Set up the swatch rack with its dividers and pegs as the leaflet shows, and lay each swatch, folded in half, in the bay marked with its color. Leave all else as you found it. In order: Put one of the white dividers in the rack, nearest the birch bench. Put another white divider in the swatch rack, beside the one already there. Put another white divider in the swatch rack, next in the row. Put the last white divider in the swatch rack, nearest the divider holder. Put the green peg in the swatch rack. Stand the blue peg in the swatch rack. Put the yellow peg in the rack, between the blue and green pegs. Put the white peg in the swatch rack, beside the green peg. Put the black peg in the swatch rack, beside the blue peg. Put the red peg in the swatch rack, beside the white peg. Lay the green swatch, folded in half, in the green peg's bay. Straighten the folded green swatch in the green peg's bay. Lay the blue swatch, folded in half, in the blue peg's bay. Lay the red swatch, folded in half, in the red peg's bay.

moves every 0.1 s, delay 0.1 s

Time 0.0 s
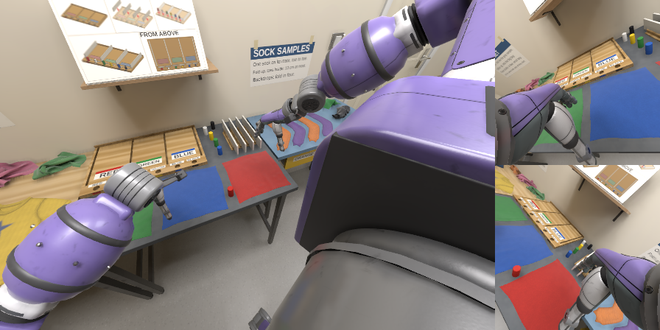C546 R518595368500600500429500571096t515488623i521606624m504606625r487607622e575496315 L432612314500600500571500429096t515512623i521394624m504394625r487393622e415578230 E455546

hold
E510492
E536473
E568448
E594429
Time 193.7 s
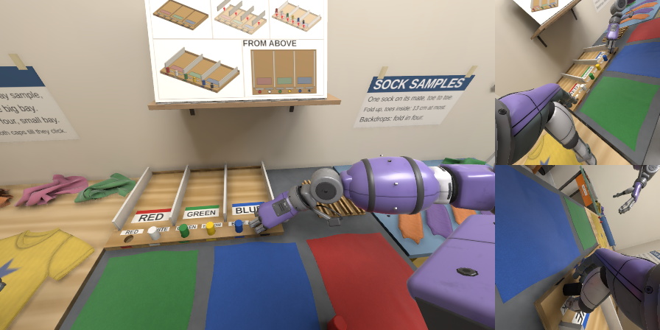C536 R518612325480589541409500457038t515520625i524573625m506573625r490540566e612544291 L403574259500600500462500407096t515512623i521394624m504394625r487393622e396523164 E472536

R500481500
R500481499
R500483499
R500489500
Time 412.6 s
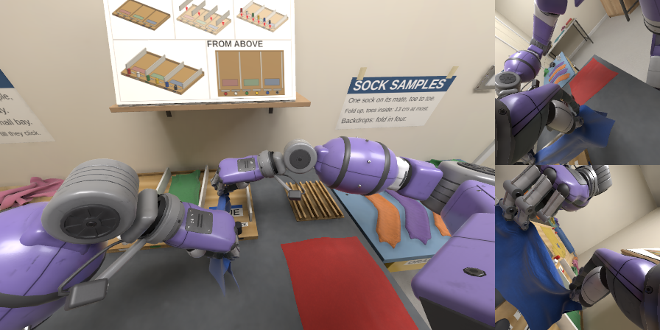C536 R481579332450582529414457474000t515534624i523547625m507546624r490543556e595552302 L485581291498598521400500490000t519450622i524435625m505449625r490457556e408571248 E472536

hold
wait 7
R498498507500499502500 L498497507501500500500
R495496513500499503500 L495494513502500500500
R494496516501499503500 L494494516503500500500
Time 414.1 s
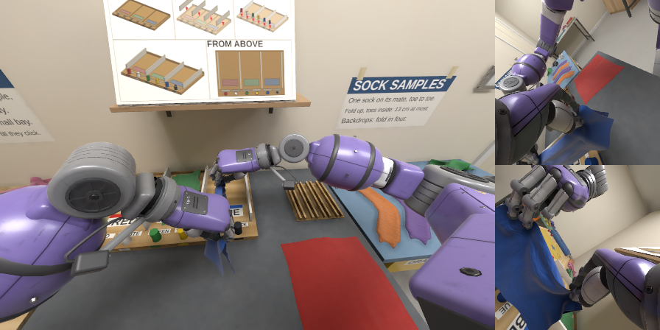C536 R478576340444578527418451471000t515534624i523547625m507546624r490543556e591556305 L482578300498597526400500491000t519450622i524435625m505449625r490457556e408568250 E472536

R486499521 L486498520503500501500
R485500521500500502500 L484499520503500500500
R485500522501500502500 L484499521
R485499522501499502500 L484499521502500500500
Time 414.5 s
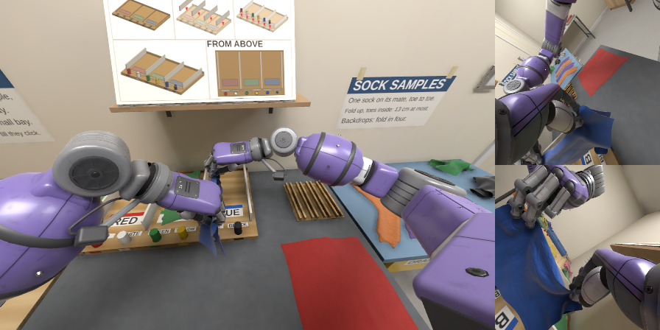C536 R473576348441576527420448470000t515534624i523547625m507546624r490543556e583561308 L476577308497595530400500491000t519450622i524435625m505449625r490457556e408566250 E472536

R484499521500499502500e476505510 L484498521503500501500
R484500521500500503500e477503509 L484498520503500501500
R485500522501500502500 L485498521503500500500
R485500522501499502500 L485499521503500500500
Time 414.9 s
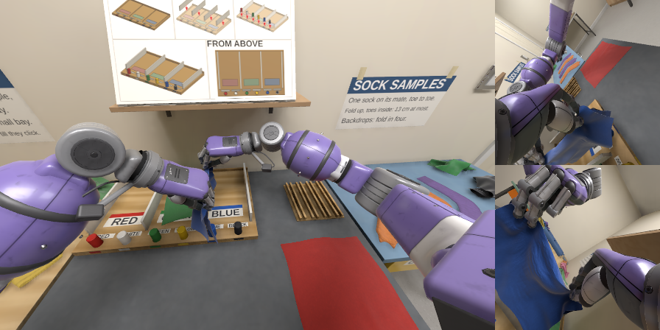C536 R466575358438574526422446469000t515534624i523547625m507546624r490543556e572564312 L469576318497595533400500491000t519450622i524435625m505449625r490457556e408564252 E472536

R484500521501499502500 L484499520
R484500519 L484500519502499500500
R484500519 L484500518
R485501519 L484501518501500501500
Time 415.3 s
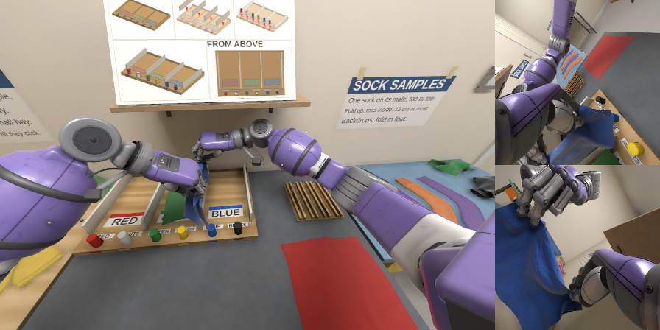C536 R459575367436572526424444467000t515534624i523547625m507546624r490543556e560565316 L462576327497593535400501491000t519450622i524435625m505449625r490457556e408563253 E472536

R485501519 L484501518
R484501519500501500500 L484501517501500500500
R483500518 L484500517
R484500518 L484501517
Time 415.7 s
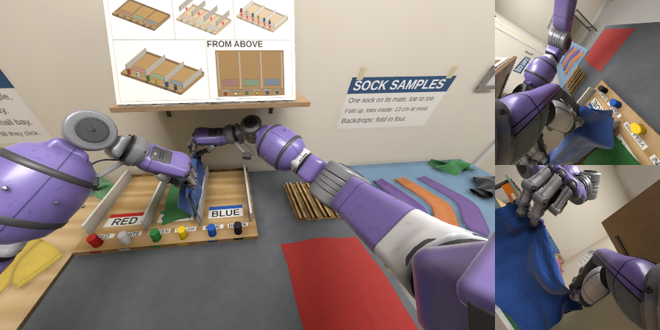C536 R452576375436572526424444468000t515534624i523547625m507546624r490543556e547563318 L455576335497593536400500491000t519450622i524435625m505449625r490457556e410560256 E472536

R485501517 L485501517
R490505510501501499500 L491505511501500501500
R497509503501501498500 L497509503
R500511500500501498500 L500511499
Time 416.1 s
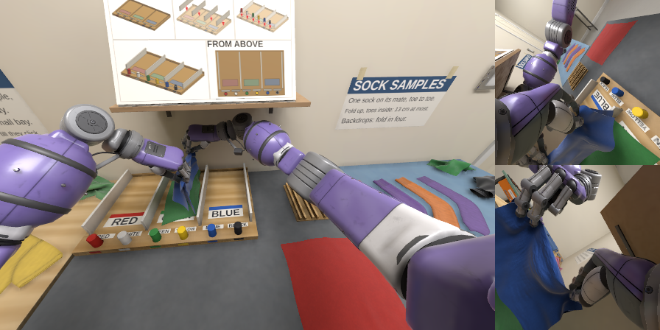C536 R446577381436572527424444468000t515534624i523547625m507546624r490543556e536559319 L449577342497593537400500491000t519450622i524435625m505449625r490457556e412558259 E472536

R499510500500501498500 L500510499
R499506500 L499506500
hold
hold
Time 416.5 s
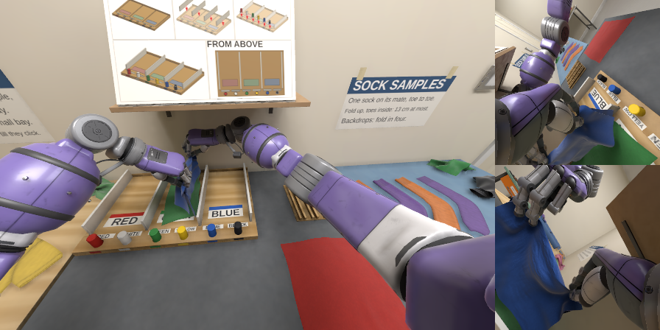C536 R445581381438574527422446468000t515534624i523547625m507546624r490543556e535559319 L449581342496593537400500491000t519450622i524435625m505449625r490457556e412560258 E472536

hold
hold
hold
hold
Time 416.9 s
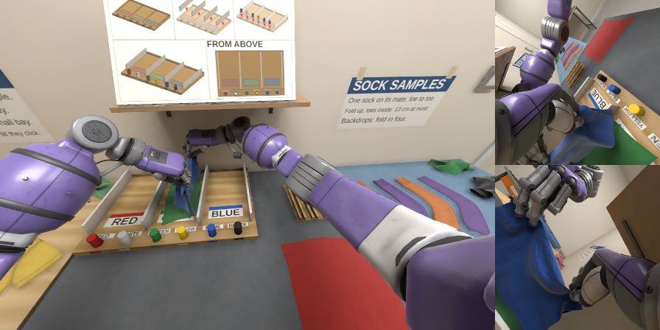C536 R446581381438574527422446469000t515534624i523547625m507546624r490543556e535560319 L449581342496593537400500491000t519450622i524435625m505449625r490457556e412560258 E472536

hold
hold
hold
hold
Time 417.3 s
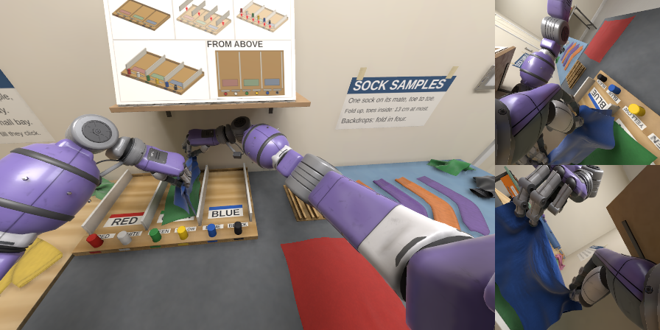C536 R446581381438574527422446469000t515534624i523547625m507546624r490543556e535560319 L449581342496593537400500491000t519450622i524435625m505449625r490457556e412560258 E472536

hold
hold
hold
hold
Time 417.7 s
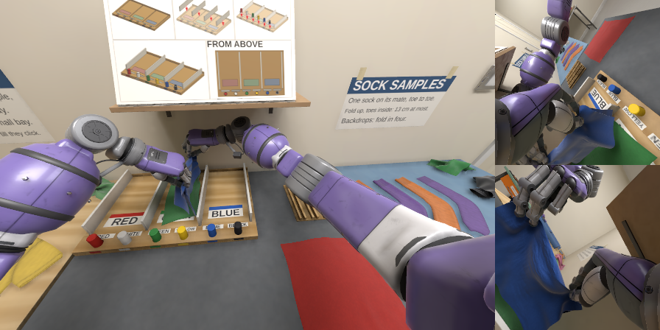C536 R446581381438574527422446469000t515534624i523547625m507546624r490543556e535560319 L449581342496593537400500491000t519450622i524435625m505449625r490457556e412560258 E472536

hold
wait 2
R505505501500500499500 L505504500
R510509502500501498500 L511508500
R514508502e513502501 L514508501
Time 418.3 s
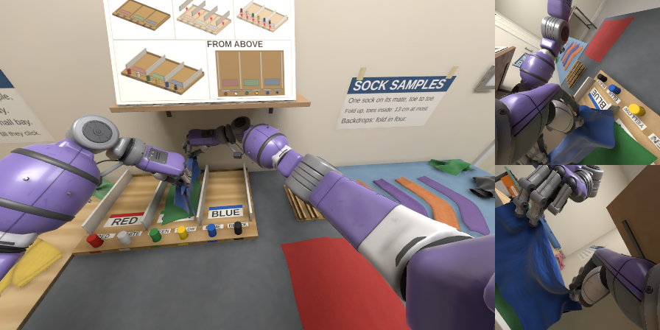C536 R446582382439574527421447469000t515534624i523547625m507546624r490543556e536560319 L450582342496593537400500491000t519450622i524435625m505449625r490457556e412560258 E472536

R514505501 L514505501
R514503502500501499500 L514503501499500499500
R514503502 L515503502
R515503502500500498500 L516503502499499500500
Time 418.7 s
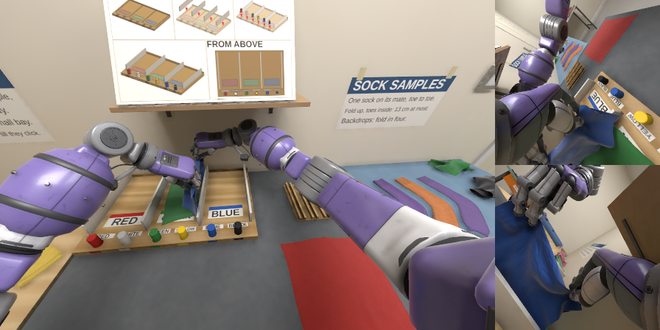C536 R452584382441575528420448470000t515534624i523547625m507546624r490543556e541561319 L456585342497593536400500491000t519450622i524435625m505449625r490457556e414562259 E472536

R516503502500500498500 L516503501499500500500
R516503501500501498500 L516503501499500500500
R517504501501501498500 L517504502499500500500
R518506502501501497500 L519506502499500500500
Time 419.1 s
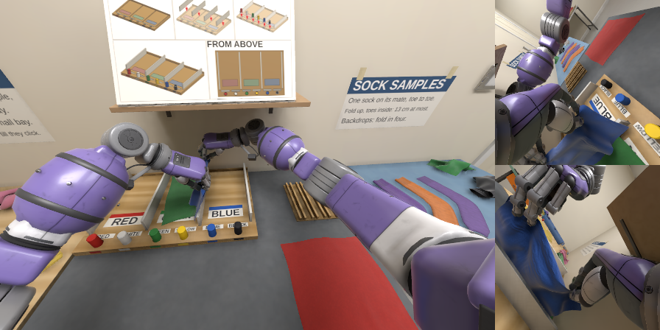C536 R459586383443577529418451470000t515534624i523547625m507546624r490543556e547562319 L463586343497594535400500490000t519450622i524435625m505449625r490457556e418563261 E472536

R519507502500502496500 L519508502499500500500
R519507502500502496500 L520509502499500500500
R519508502500502496500 L519509502
R516508502500502496500 L517509502499500500500
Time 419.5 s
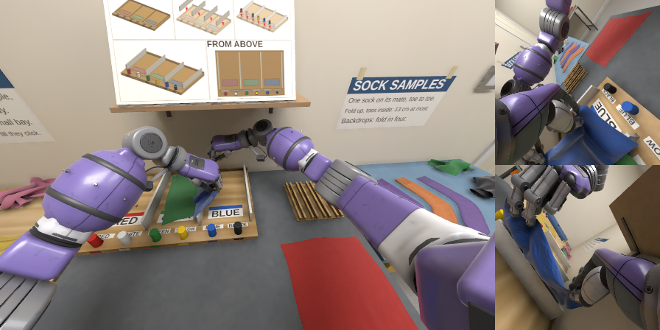C536 R468588384448580531415455472000t515534624i523547625m507546624r490543556e553562318 L471589344497594533400500490000t519450622i524435625m505449625r490457556e423564264 E472536

R512508501501501496500 L513509501
R511508501501501496500 L512508501499500499500
R511508501500501497500 L511508501
R511508501500502497500 L511508501
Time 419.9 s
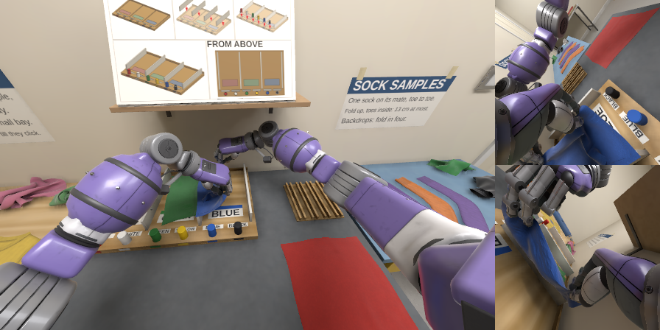C536 R474592384454582533412461474000t515534624i523547625m507546624r490543556e558563317 L478593344497595532400500490000t519450622i524435625m505449625r490457556e427565265 E472536

R509507501500502497500e508497500 L510508501
R505504501 L506505500499500500500
R502501501500500499500 L502502500
R500501500
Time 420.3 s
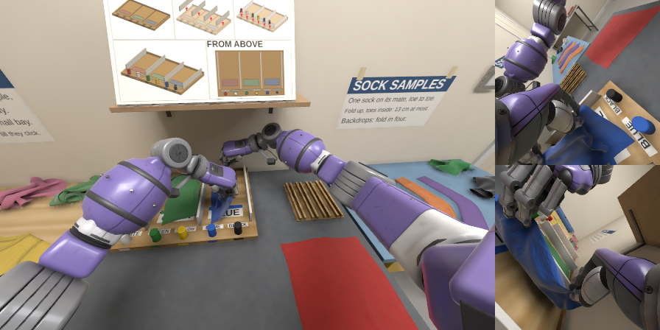C536 R478595385457584533410464476000t515534624i523547625m507546624r490543556e560562317 L482596345497595531400500490000t519450622i524435625m505449625r490457556e429566266 E472536

hold
hold
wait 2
R504503500501501498500 L504504500e500499500
R508507501501502496500 L509508500
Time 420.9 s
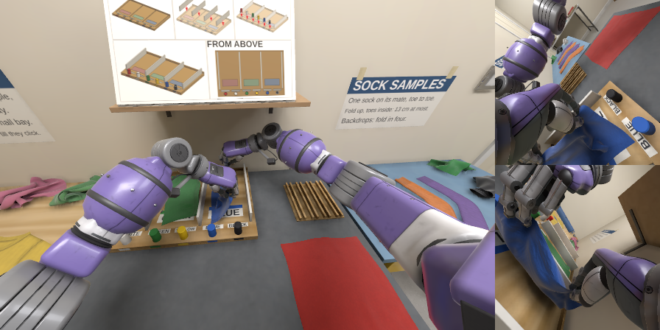C536 R478595385458584533410464476000t515534624i523547625m507546624r490543556e560562317 L482596345497595531400500490000t519450622i524435625m505449625r490457556e430566266 E472536

R510508501501502495500 L511509501501500501500
R510508501501502494500 L510509501
R508508501500503494500 L508509500
R506508502501503494500 L507510500
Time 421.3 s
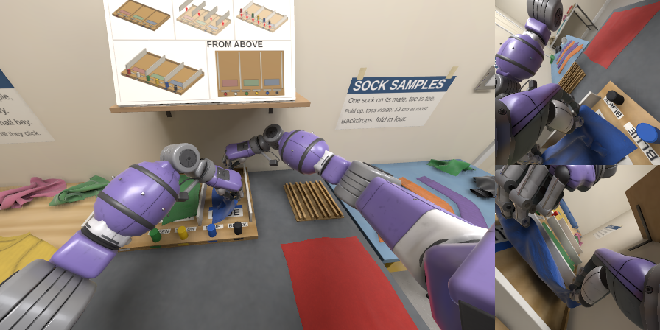C536 R482599385465587536407471478000t515534624i523547625m507546624r490543556e563562316 L486600345497595531400500490000t519450622i524435625m505449625r490457556e431567266 E472536

R506508502501503494500 L507510501
R506509501500503494500 L507510501
R505509501500502495500 L505510500
R503508500501502495500 L502509500
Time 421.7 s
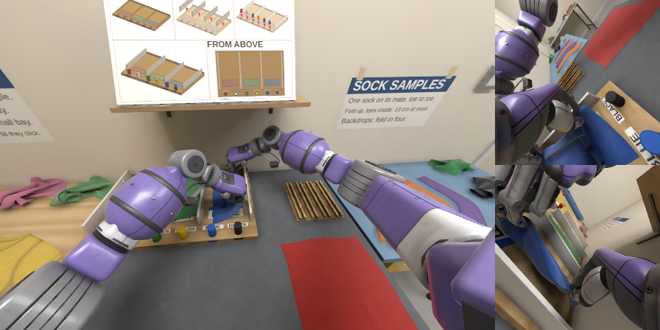C536 R485602386475589538404480482000t515534624i523547625m507546624r490543556e564561316 L489605345497595531400500491000t519450622i524435625m505449625r490457556e434569266 E472536

R501508500501502495500 L501508500
R501506501500501496500 L501507500
R501504500500501498500 L500505500
L500502500
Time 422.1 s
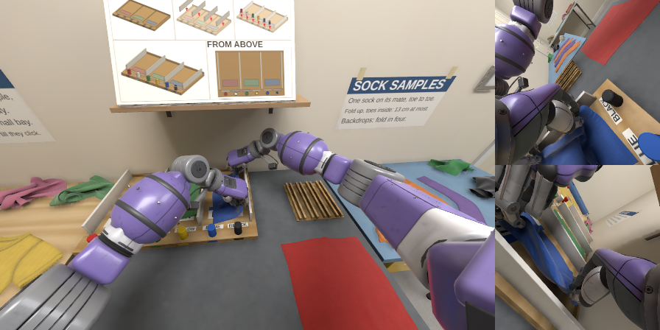C536 R487606386482590539402487484000t515534624i523547625m507546624r490543556e564560317 L490608345497595531400500490000t519450622i524435625m505449625r490457556e435570266 E472536

R500500500
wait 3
Ri498491496 Lt498490496
Rt501513496i500497498m499499498r500499502 Lt497498498i499503499m501503498r500501502
Rt500502499i501509501m499510500r500499505 Lt496511502i500501500m501493500r500501505
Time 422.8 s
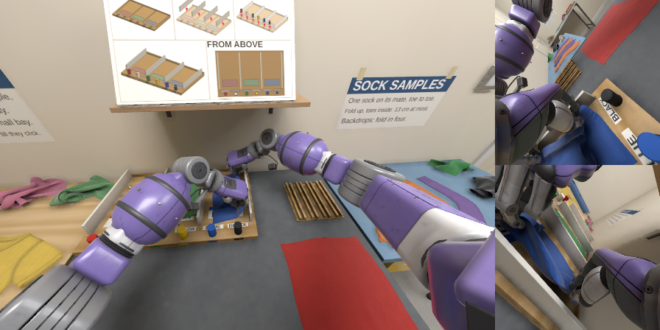C536 R487606386482590539402487485000t515534624i524546624m507546624r490543556e564560317 L490609345497595531400500490000t519450622i524435625m505449625r490457556e435571266 E472536

Rt499495501i500515502m500517501r500498509 Lt496521503i500500501m501486501r500501507
Rt499492501i500517501m500518501r500498508 Lt495523503m501485501r500500507
Ri499512500m499511501r500499505 Lt497517502m501490501r500501505
Ri499505499 Lt499506500m500497500r500501504
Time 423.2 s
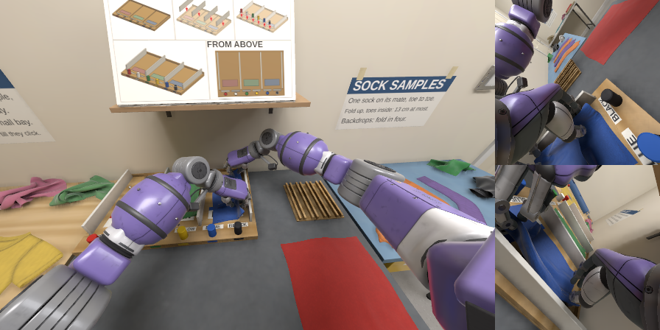C536 R487606386482590539402487485018t515530624i524562626m507564625r490540565e564560317 L490609345497595531400500490019t515470624i523435626m506436625r490458564e435571266 E472536

Rr500500501 Lt500501500r500501502
Lt500498500m500501500
hold
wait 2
R500496500 L500495499
